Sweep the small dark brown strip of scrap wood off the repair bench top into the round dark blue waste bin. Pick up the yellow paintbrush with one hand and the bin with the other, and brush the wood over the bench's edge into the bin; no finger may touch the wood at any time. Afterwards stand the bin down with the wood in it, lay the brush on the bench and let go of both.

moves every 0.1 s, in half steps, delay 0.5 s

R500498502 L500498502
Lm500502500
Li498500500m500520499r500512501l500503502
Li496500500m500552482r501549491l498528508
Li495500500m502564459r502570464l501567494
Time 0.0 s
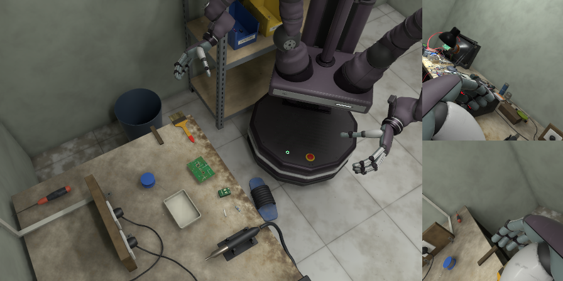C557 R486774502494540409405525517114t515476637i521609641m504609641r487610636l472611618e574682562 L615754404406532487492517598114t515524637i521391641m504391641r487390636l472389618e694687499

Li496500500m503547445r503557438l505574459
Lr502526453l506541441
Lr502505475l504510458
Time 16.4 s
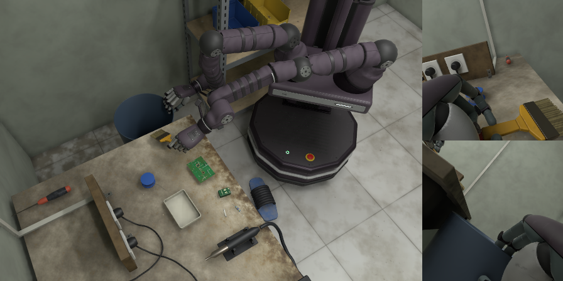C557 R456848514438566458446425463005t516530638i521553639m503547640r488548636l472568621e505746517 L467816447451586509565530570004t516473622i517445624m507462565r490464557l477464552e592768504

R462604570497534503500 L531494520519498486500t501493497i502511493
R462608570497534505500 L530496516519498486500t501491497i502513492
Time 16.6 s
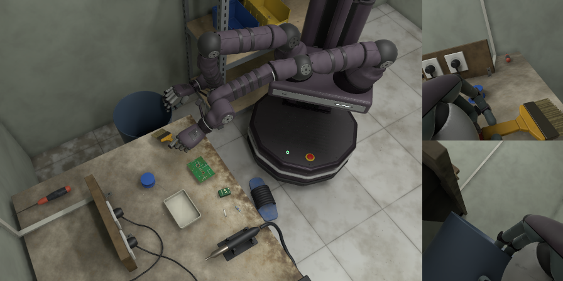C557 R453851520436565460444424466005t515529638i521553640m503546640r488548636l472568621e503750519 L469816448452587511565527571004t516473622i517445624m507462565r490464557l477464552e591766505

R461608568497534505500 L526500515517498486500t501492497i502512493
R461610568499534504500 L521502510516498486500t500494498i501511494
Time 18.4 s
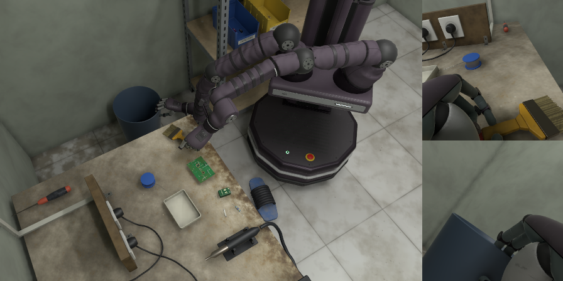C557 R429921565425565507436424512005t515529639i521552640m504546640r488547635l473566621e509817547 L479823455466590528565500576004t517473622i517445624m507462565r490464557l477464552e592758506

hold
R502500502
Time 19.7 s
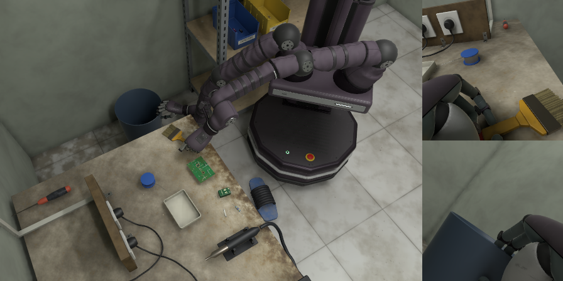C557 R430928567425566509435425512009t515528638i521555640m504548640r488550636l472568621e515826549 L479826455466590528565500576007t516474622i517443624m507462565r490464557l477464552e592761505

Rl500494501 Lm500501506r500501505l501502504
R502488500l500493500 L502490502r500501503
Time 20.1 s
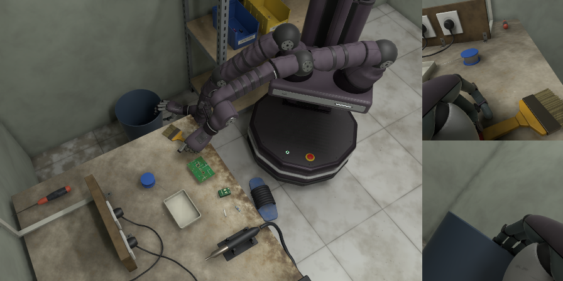C557 R430929567425565509436424512054t515506640i521578640m504573640r487575637l473590620e516827549 L479826455466590528565500576021t515484622i516432623m507464572r491466563l477466557e592760505

R498432500 L506444501
R500418500 L513436501497500505500
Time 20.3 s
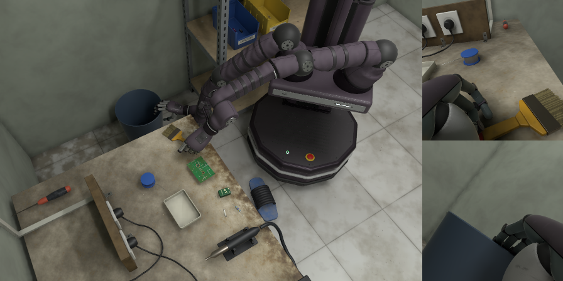C557 R430929567425565509436424512056t515507640i521578640m504577640r488577636l473586621e516827549 L479826455466590528565500576021t515484622i516432623m507464577r491467568l478467561e592760505

R500408502 L523434501492500512500e509420535
R503406497 L535434503488500521500
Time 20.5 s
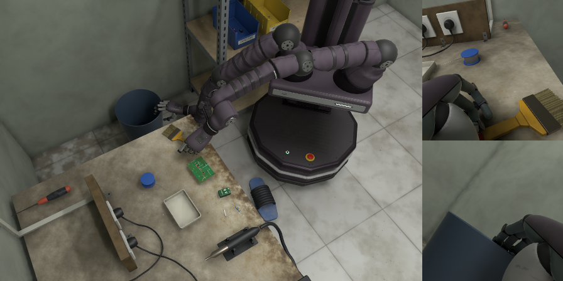C557 R431928567425565509436424512056t515506640i521578640m504577640r488578635l473582621e516827549 L479826455466590528565500576021t515484622i516432623m507465579r491468570l478468562e592760505

R509406492 L550434504484500530500
R518408478 L558436504480500533500
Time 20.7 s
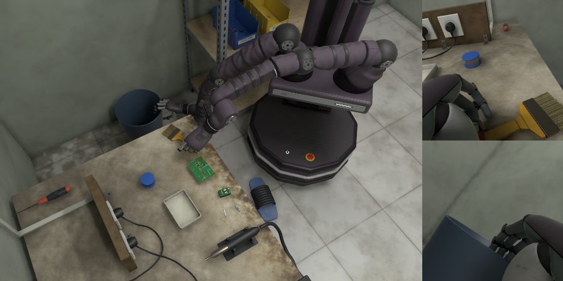C557 R430925567425565509436424512056t515506640i521578640m504577640r488578635l473581621e513824549 L479823455466590528565500576021t515484622i516432623m507465579r491468570l478468562e592759506

R527414464 L560442505480498533500
R532424458 L553452507483498526500
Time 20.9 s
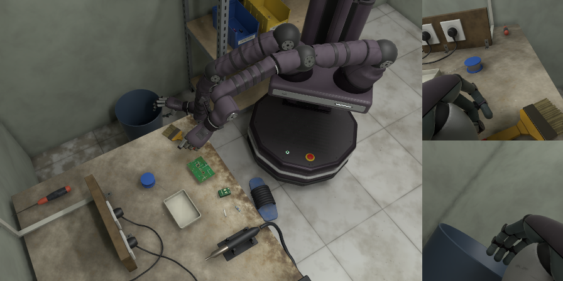C557 R430918567425565509436424512056t515506640i521578640m504577640r488578635l473581621e508817548 L480818455465589528565501576021t515484622i516432623m507465579r491468570l478468563e592755506

R529440461 L542462507488500521500
R521458473 L528468506491502514500e569460401
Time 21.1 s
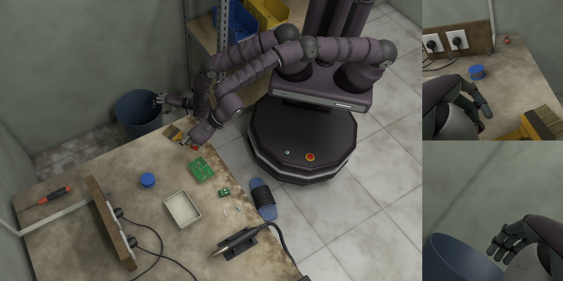C557 R431911567425565509436424512056t515506640i521578640m504577640r488578635l473581621e504809547 L482813455460588525565508576021t515484622i516432623m507465579r491468570l478468563e593747510

L515476505e543482435
hold
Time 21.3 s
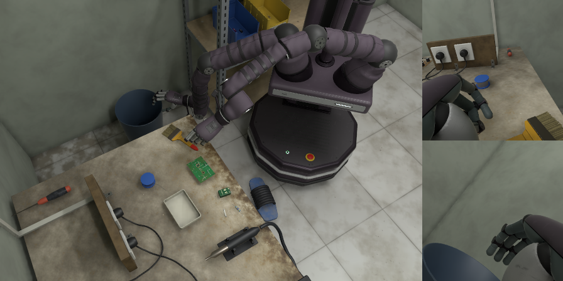C557 R432903565425565509436424512056t515506640i521578640m504577640r488578635l473581621e501801545 L486807454451585520563519575021t515484622i516432623m507465579r491468570l478468563e598734510

hold
hold
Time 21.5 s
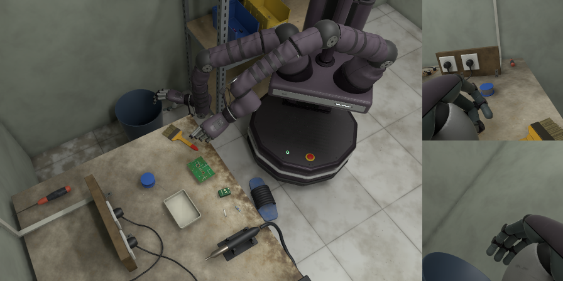C557 R435897561425565509436424512056t515506640i521578640m504577640r488578635l473581621e498794542 L490804454444581516560527575021t515484622i516432623m507465579r491468570l478468563e605724504

L502498502
hold
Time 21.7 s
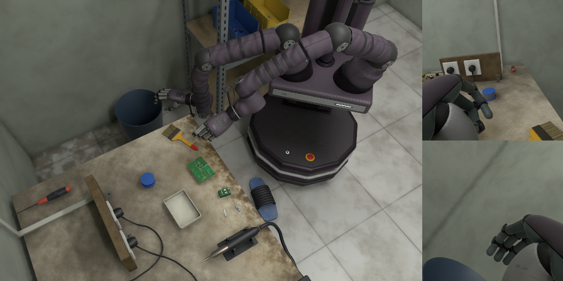C557 R436894559425565509436424512056t515506640i521578640m504577640r488578635l473581621e498790540 L492801455441580514560531574021t515484622i516432623m507465579r491468570l478468563e611720495

hold
hold
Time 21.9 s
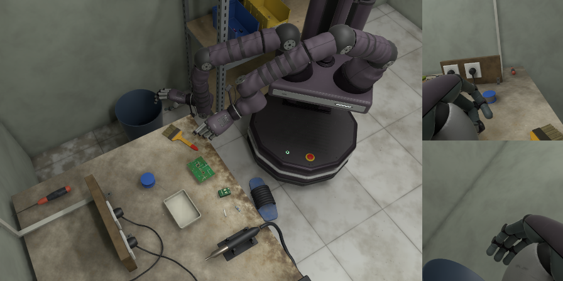C557 R436894559425565509436424512056t515506640i521578640m504577640r488578635l473581621e497789540 L492800455441579513560532574021t515484622i516432623m507465579r491468570l478468563e614719492

hold
hold
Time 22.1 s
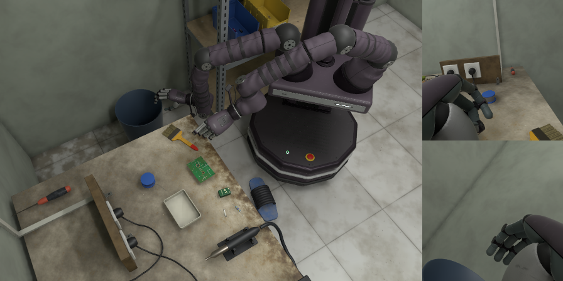C557 R436894559425565509436424512056t515506640i521578640m504577640r488578635l473581621e497789540 L492800455441579514560532574021t515484622i516432623m507465579r491468570l478468563e614719492

hold
hold
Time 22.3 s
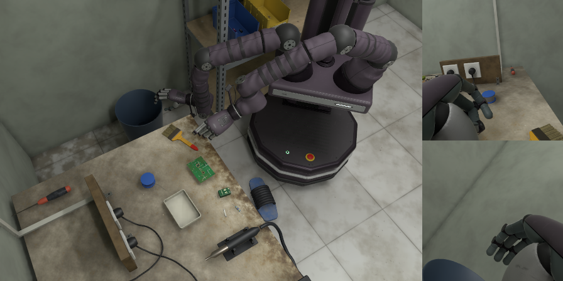C557 R436894559425565509436424512056t515506640i521578640m504577640r488578635l473581621e498789540 L492800455441579514560532574021t515484622i516432623m507465579r491468570l478468563e614719492

hold
hold
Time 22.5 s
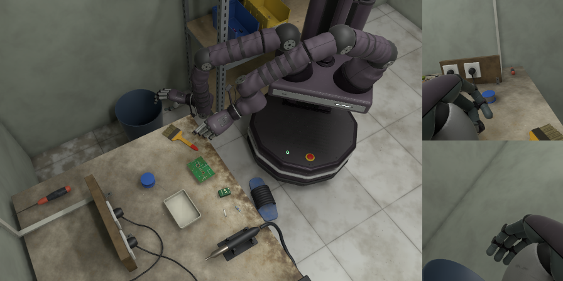C557 R436894558425565509436424512056t515506640i521578640m504577640r488578635l473581621e497789540 L492800455441579514560532574021t515484622i516432623m507465579r491468570l478468563e614719492

hold
hold
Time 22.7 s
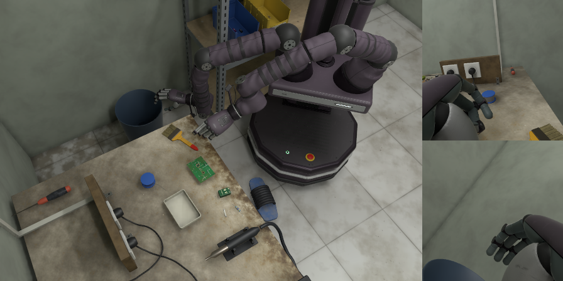C557 R436894558425565509436424512056t515506640i521578640m504577640r488578635l473581621e498789539 L492800455441579514560532574021t515484622i516432623m507465579r491468570l478468563e614719492

done
